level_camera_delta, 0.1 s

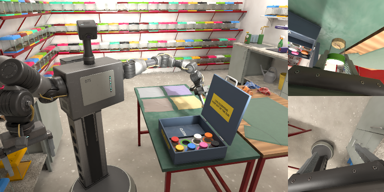R -355 445 470, 0 100 0, -73 0 -68, 110. L 461 648 1292, 30 79 -54, 88 -1 48, 45. Base. Camera 799, 0 42 91, 100 0 0

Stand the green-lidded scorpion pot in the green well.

R500500500 L454493493499496501491 B500500500
